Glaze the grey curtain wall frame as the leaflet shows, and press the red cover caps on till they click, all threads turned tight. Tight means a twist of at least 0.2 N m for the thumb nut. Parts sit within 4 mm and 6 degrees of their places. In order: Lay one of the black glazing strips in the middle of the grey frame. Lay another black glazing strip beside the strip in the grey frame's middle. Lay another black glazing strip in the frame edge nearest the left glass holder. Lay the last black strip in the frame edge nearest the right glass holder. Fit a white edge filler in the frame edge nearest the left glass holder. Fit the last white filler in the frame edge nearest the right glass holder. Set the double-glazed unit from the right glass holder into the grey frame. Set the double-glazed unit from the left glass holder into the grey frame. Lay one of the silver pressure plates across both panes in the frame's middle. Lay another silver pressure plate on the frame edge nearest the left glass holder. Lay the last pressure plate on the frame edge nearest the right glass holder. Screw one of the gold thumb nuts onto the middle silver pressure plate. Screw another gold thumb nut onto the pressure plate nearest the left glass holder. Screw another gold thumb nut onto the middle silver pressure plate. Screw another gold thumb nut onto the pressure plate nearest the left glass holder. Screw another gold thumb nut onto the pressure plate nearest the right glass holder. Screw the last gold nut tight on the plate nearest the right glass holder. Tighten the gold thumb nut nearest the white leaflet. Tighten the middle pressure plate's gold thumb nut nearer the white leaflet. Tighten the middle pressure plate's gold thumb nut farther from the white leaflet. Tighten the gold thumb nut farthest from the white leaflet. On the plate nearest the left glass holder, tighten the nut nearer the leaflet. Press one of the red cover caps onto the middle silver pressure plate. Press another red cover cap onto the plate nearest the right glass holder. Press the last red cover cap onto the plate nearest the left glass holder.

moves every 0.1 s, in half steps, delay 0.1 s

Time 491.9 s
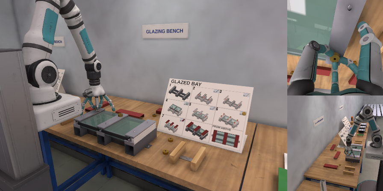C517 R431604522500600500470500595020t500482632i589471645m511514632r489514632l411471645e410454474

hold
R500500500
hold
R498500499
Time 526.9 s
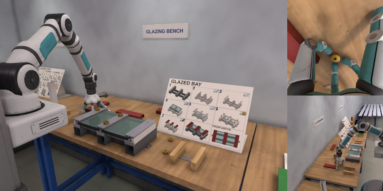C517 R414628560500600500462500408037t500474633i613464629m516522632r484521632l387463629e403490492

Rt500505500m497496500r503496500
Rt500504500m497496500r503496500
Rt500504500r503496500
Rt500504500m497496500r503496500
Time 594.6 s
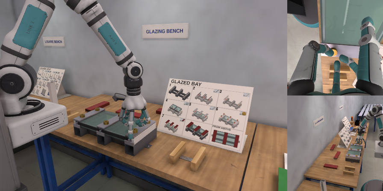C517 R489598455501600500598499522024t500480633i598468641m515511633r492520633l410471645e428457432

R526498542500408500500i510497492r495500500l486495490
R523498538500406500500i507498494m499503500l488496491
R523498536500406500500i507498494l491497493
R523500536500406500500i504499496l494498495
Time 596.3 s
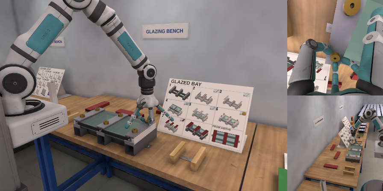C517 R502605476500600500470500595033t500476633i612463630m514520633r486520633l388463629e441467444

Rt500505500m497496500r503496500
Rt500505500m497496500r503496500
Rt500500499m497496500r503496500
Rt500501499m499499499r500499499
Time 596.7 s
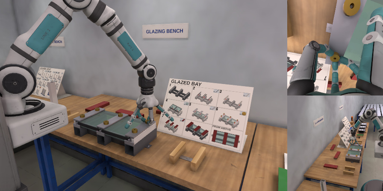C517 R502605476500600500470500595022t500481633i611464631m511515633r489516633l388463629e441467444

Rt500508494i500500499m495494495r504494495l502501502
R499500497500502500500t500517488i498501502m491489489r508489489l506502505
R499498497500504500500t500521482i495502504m489485484r511485485
R498498499500506500500t500520483i494502505m489485485r511485486l506502505
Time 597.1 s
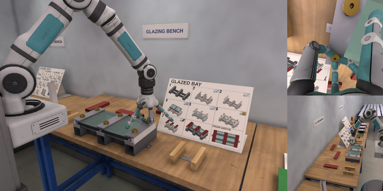C517 R502605476500600500471500596019t500483632i608465633m511514633r489515632l391465632e441468444

R498498499500510500500i494502505m488484485l506502505
R498498499501514498500i494502505l506502505
R498498499501518498500l506502504
R498498499500520500500l506502504
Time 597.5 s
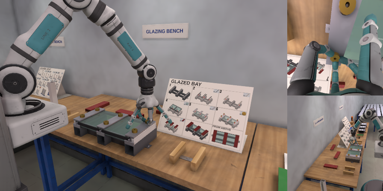C517 R502605476500600500478500598019t500483633i602467639m511514633r490515632l397467638e441467444

R498498499500524500500l507502504
R498498499500530500500l507502504
R498498499500536500500m487484484l507502504
R498498499500544500500
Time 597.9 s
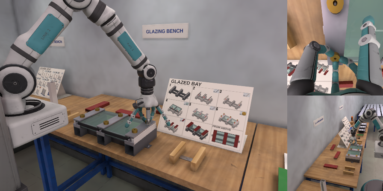C517 R502605476500600500497500600019t500483633i600468640m512514633r491515632l405469642e441467444

R498498499500552500500r509484486l505501502
R496498498501558498500
R496498500501564498500
R496498500500570500500
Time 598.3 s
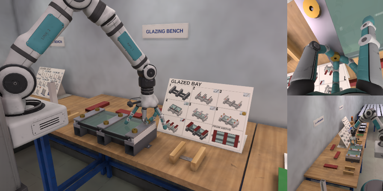C517 R503605476501600500535500594020t500482633i600468640m514513633r493516632l411470645e441467444

R496498500500572500500m482487483r505482486l500501500
R497498501500570500500
R498498499500568500500m482490485r503479486
R499498497502564501500
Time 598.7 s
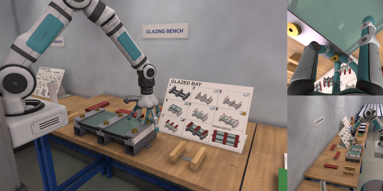C517 R502605476500600500576500565019t500483633i600468640m514510632r496519632l411471645e441467444

R499498497502560501500m481492485r501477485
R501498498500556500500
R502498496500550500500t501519483m480493486r498475485
R501498494500542500500
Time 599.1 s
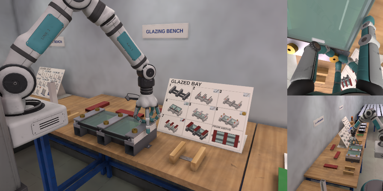C517 R502605477500600500596500529019t500483633i600468640m514507631r498520632l411471645e441467444

R502498492500532500500t501520483m481495488r498473484
R501498489500518500500t501520483r498472484
R501498489t501520483r497472483
Rt502520482m482497489r497471483
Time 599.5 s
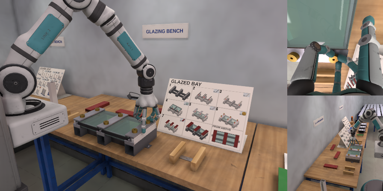C517 R502605477501600500599499510016t500484633i600468640m512506631r498519632l410473645e441467444

Rt502520482r496471482
Rt501516487m487496492r498476487
Rt500506496m496499498r501492496l500499500
R502496487t500499500m500501500r500501500l500501500
Rm500501500r499501500l500501500
R500492491t500499500m499502500r498501500l501500500
R501472494t500499499m498502499r498501500l500499500
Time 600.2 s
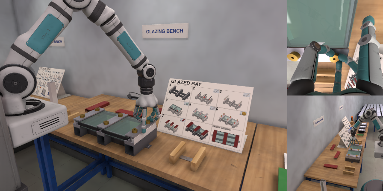C517 R502605476500600500600500510020t500483633i600468640m516506632r499521632l410474645e440467444

R496452498500492500500t500497499m498503498r497502499l500499500
R470448516500462500500t500494499i504499497m501508498r493503500l492496496
R442458536500430500500t500492500i506498495m502511501r490503501l485494491
R429474545500412500500i509497492m501511502r491500501l486494492
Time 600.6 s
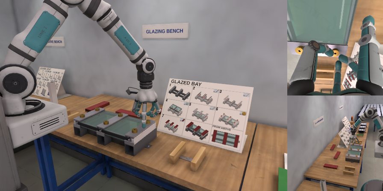C517 R500597477500600500598500521024t500480632i600468640m515509631r495522632l409473644e435463442

R429488545500406500500i509497492r494499501l488494491
R433496541499404502500i507497494r497498500l490496492
R436498540499404502500i505498496r498499500l492497493
R434500539502406501500m500501500l494498495
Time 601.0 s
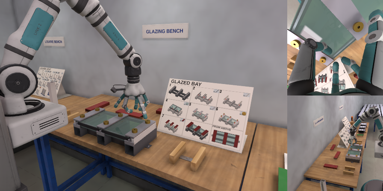C517 R485594487501600500563500578035t500474632i610464631m516520632r486522633l393466634e427459444

R434504539502406501500i501500499
R434518539500408500500
R439534537500416500500
R463546522501442503500i502499498
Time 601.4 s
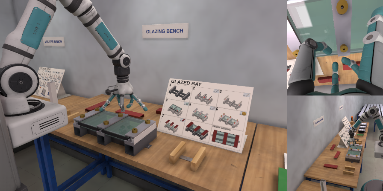C517 R471595496501600500499500600036t500474633i612464630m516521632r485521633l387464629e421458447

R487550505501470503500
R501534498502488501500
R502510496i501500499
R500498496
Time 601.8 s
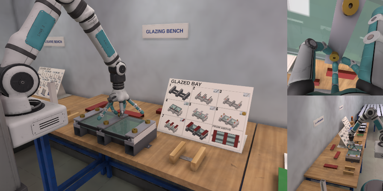C517 R466605499500600500470500595036t500474633i613463629m516521632r485521633l387464629e424462453

hold
Rt500502500m499499500r501498500
Rt500505500m497496500r503496500
Rr503496500
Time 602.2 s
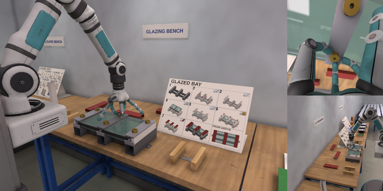C517 R466605499500600500470500595035t500475633i613463629m515520632r485521633l387464629e424462453

Rt500505500m497496500r503496500
Rt500504500m497496500r503495500
Rt500504500m497496500
Rt500499500m497496500r503495500
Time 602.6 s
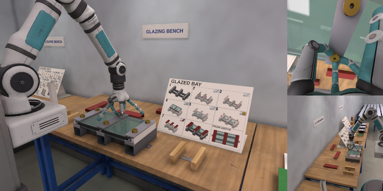C517 R466605499500600500470500595023t500480633i613463629m512516633r489516633l387464629e424462453

Rt500501499m499500499r501499499
Rt500508494i497501503m496495495r505493494l503500502
R500500496500502500500t500517487i494502505m492489489r508488488l506502505
R500498496500506500500t500521483i494502505m489485486r511484484
R499498497500508500500t500519484i494502505l506502505
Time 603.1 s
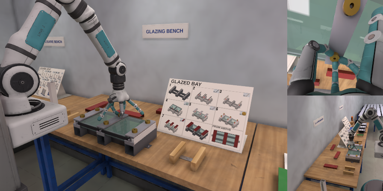C517 R466605499500600500470500595020t500481632i611464631m510514632r490515633l390464631e424462453

R499498497500508500500i494502505l506502505
R499498497500512500500t500519484i494502505l506502505
R499498497500518500500i494502504l506502504
R499498497500522500500i494502504l506502504
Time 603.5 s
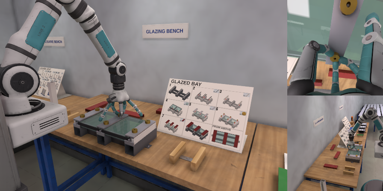C517 R467605499500600500477500597020t500482632i604466637m511514632r491515633l396467637e424462453

R499498497500524500500i494502504r509482484l507502504
R499498497500530500500i493502504l507502504
R497498496500536500500l507502504
R497498496500544500500m487487486l507502504
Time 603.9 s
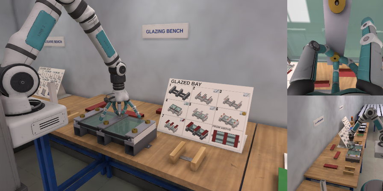C517 R467605499500600500495500600020t500482632i597469642m512513632r492516633l404469641e424462453

R497498496500550500500i497501501r507481484
R497498496500558500500i497501501r507480484
R497498496500564500500
R497498496500568500500i497501501
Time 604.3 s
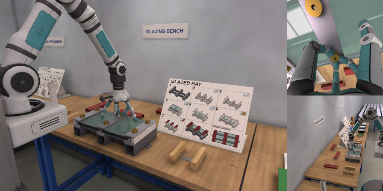C517 R467605499501600500530500595020t500482632i592470644m512513632r492517633l410471645e424462453

R497498496500570500500
R498498499500570500500
R498498499502568501500m485489487r505478484
R499498497502564501500
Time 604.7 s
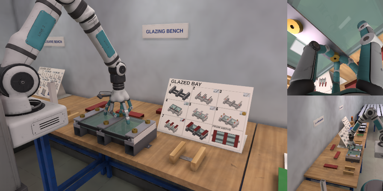C517 R467605499501600500572500570020t500483632i590470644m513511632r494518633l410471645e424462453

R497498496500562500500
R497498496500556500500m483491487r503477484
R497498496500550500500
R497498496500542500500
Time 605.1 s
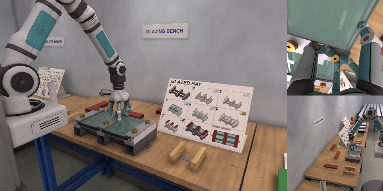C517 R467605499500600500594500533020t500483632i589470644m514511632r494518633l410471645e424462453

R497498496500534500500t501518485r503476483
R500498496500522500500
Rt501518485m481493487r503475482
R499498497
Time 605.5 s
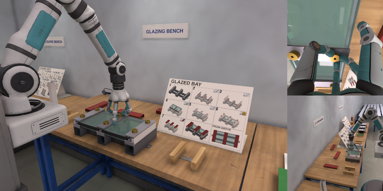C517 R466605499500600500599500511020t500483632i589471645m515510632r493517633l410471645e424462453

hold
Rt501514488m486492489r506482486
Rt500505496m495498497r501493496
R499496497t500499500m500501500r501500500l500501500
R499494497m500501500r500501500l500501500
R499490497t500499500m500501500r499501500l499500500
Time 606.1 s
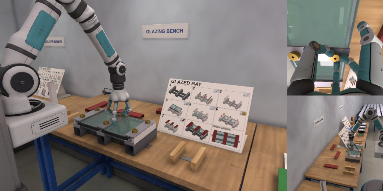C517 R466605499500600499600500510021t500482632i589471645m516511632r493518633l410471645e424462453

R498474495502500501500t500499500m500501500l500499500
R495458491502492501500t500497499i502500499m501503499r497502499l499499499
R484464474500462500500t500493500i509497496m502507500r495504500l492497495
R474480458500430500500i513496493m501508500r494503500l487496492
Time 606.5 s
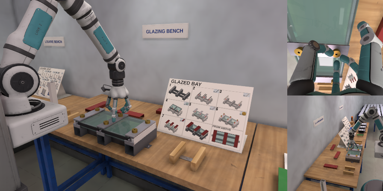C517 R466599498500600500599500515025t500480632i590471644m516513632r491519633l410471645e421459450

R470492452500412500500i516495490m500507501l485495490
R473496455500408500500i513496491m499504500r497500499l488496491
R476498459500406500500t500499500i511496492m499502500l490496492
R477498462500406500500i507498494m499501500l493497494
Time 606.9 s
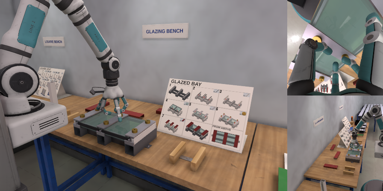C517 R460597488500600500570499571035t500475632i607465634m516520632r486522633l394466635e416455443

R476500459498406499500i504499496r499500500
R476502459498406499500i502499498l497499497
R474506458500410500500i502499498
R476514459499416502500
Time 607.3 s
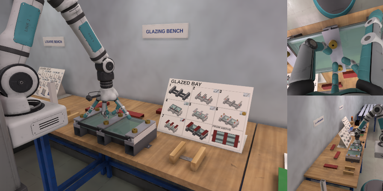C517 R454598480501600500508500600036t500474632i610464632m516521632r485521632l389464630e412453439

R485530472500440500500i503499497
R495540488500466500500
R499528497
hold
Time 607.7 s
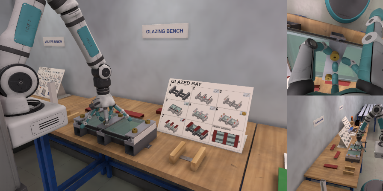C517 R451604475500600500470500595036t500474632i611464631m516521632r485521632l388463629e414453439

R498500499500500500500i503499497
R499498497
R501498498
hold
hold
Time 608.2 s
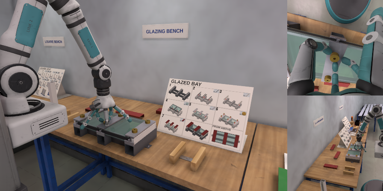C517 R451605476500600500470500595036t500474632i612464630m516521632r485521632l388463629e415454440

Rt500503500i501500499m498498500r501497500
Rt500505500m497496500r502496500
R501500498
Rt500504500m497496500r503496500
Rt500504500m497496500r503497500
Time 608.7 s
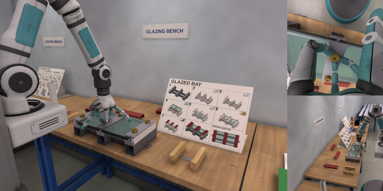C517 R452605476500600500470500595028t500479632i610464631m513518633r487518632l388463629e415454441

Rt500504500m497496500r503497500
Rt500504500m497496500r501500500
Rt500500499m499500500
Rt500507495i501500499m496494495r504494495l501500501
Rt500513490i498501502m492490490r508488491l503501503
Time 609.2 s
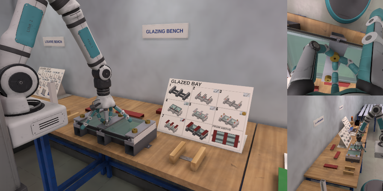C517 R452605476500600500470500595022t500481633i610464631m511515633r488517633l388463629e415454441

Rt500514489i494502505m492489489r508488490l505502505
Rt500514490i493502505m492489491r508488491l506502505
Ri493502505l506502505
Rt500514489i494502505m492488490l506502505
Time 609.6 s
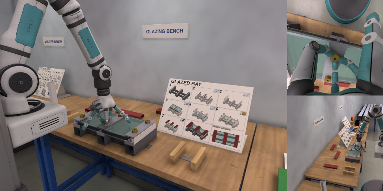C517 R452605475500600500470500595020t500482632i604466637m510514632r489515632l393465634e415454441

Rt500515488i494502504m491488489r509487490l506502504
Rt500517486i493502504m490486487r510486488l506502504
Rt500519484i496501502m489485485r511484486l506502504
R501498498500502500500i496501502l506502504
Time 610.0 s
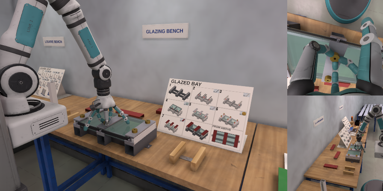C517 R452605476500600500470500595020t500482632i596469642m510514632r489515632l400467639e415454441

R501498498500506500500i495502502l507502504
R498498499500508500500l507502504
R498498499500510500500i495501502l507502504
R499498497502514501500
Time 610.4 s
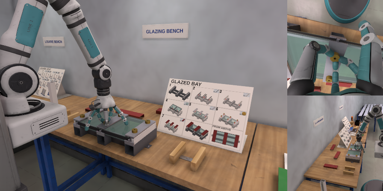C517 R452605476500600500475501597019t500482632i591471644m511513632r490516632l407470643e415454441

R499498497502520501500
R499498497500522500500
R498498499500526500500
R498498499500532500500i499501501m487486485r508483486
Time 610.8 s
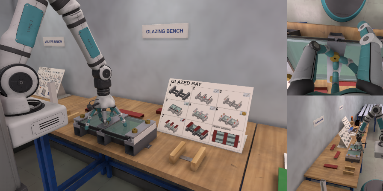C517 R452605476500600500489500599019t500482632i590470645m511513632r491516632l410471645e415454441

R499498497502540501500
R499498497502546501500
R499498497500554500500
R498498499500562500500
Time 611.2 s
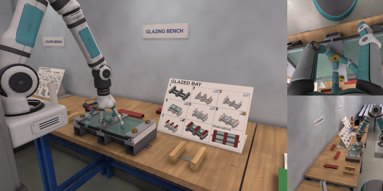C517 R452605476500600500519500598019t500482632i589471645m511513632r491516632l410471645e415454441

R498498499502566501500
R499498497502568501500
R499498497500570500500
R498498499500570500500
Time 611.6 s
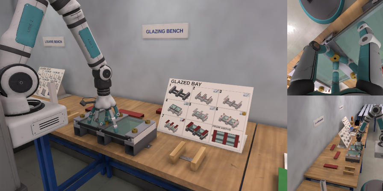C517 R452605476500600500563500578019t500483632i589470645m513512632r491516632l410471645e415454441

R498498499501566498500m484487485r506482487l501500500
R498498499501562498500
R497498501500558500500m480488483r504483487
R497498501500554500500
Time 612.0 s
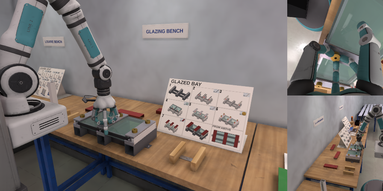C517 R452605475500600500591500542020t500483633i589471645m516511633r493515632l411471645e415454440

R498500499500548500500
R498500499500538500500t501519483m479490483r504481487
R501500498500526500500
R500500496500514500500t501518483m478492483r504479486
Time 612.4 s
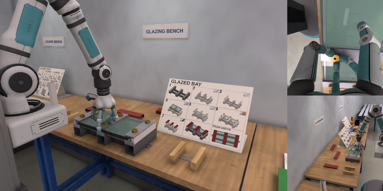C517 R452605476500600500599500513020t500483632i589471645m515509633r492518632l411471645e415454441

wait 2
R500498496t501514488m483493487r506484489
Rt500505496m494498496r501494497
R500496496t500499500m500501500r500500501
R500490496m500501500r499500500
R500470496500498500500t500499500m501501500r499501500
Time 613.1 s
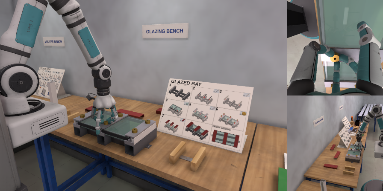C517 R452605476500600500600500510021t500483632i589471645m516509633r493519632l411471645e415454441

R496452500500492500500t500499500m501501500
R470450516500464500500t500496500i502499499m502503500r498503500l498500499
R443460534500432500500t500493500i512496493m502509500r494504500l488496493
R430476543500412500500t500493500i518494489m500509500r494503500l487496492
